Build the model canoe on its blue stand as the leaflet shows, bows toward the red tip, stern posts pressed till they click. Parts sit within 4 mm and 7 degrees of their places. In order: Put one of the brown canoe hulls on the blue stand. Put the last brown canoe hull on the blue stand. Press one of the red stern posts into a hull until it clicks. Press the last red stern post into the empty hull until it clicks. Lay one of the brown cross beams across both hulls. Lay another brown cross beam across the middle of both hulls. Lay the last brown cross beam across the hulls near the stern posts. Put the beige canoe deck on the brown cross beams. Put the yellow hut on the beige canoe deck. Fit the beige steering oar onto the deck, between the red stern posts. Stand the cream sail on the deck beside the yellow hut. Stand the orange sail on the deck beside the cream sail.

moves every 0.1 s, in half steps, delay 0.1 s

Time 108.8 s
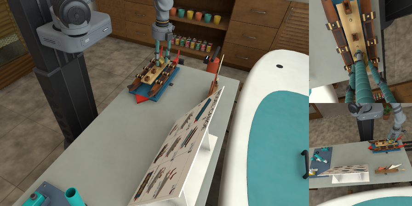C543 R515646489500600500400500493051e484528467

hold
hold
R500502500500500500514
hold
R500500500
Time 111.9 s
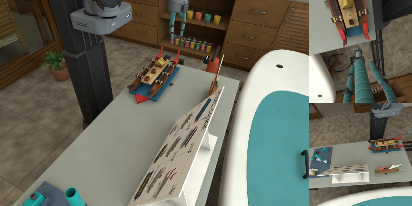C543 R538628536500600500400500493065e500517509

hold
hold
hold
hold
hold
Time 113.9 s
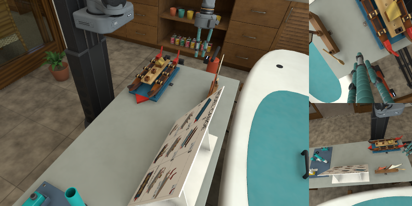C543 R569635487494597476403500523032e525531495

R557518409484514501500
R555518409485514500500
R553518414485514500500
R542514430487512499500
R532510451491508498500
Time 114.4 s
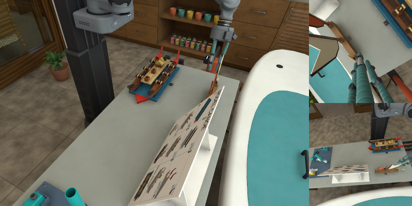C543 R583640462488593465407502537032e538547488

R518506476
R507502494
hold
hold
R502526501
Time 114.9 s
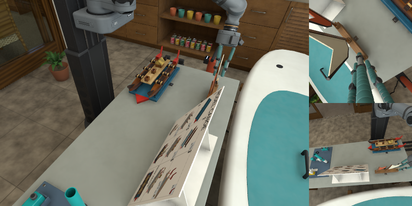C543 R587641455487592462409504541032e542553487

R502550501499498498491
R502552501
R502536499499500498468
R500520500
R500508500500500500500
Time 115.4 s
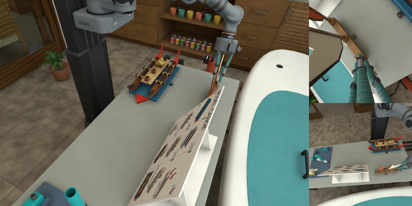C543 R588651455488592462408505540019e543560487

hold
hold
hold
R500500500
R501488502
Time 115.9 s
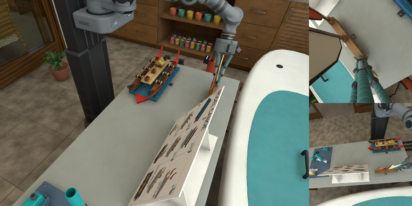C543 R588651455488592462408505540013e543560487

R501468504
R500444506
R493430510
R468434526e470434502
R442446544
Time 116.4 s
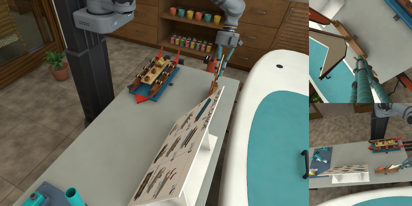C543 R587641456489592462408505540013e541551488

R425456552502502501500
R420464556504502501500
R419468558
R419470558
R419474558503502503500
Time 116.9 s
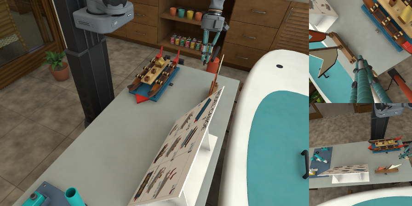C543 R568629471490592463408506540013e525531491

R419480560
R419484558502502501500
R417488559504502501500
R418492561
R418498561
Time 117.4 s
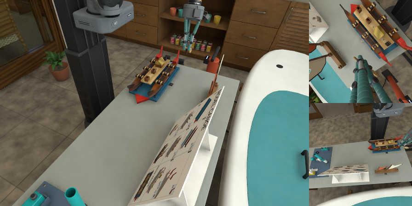C543 R546623487490593465409505540013e509518498

R419506560502500501500
R421516558504500501500
R435540548
R455560533503502503500
R478564517
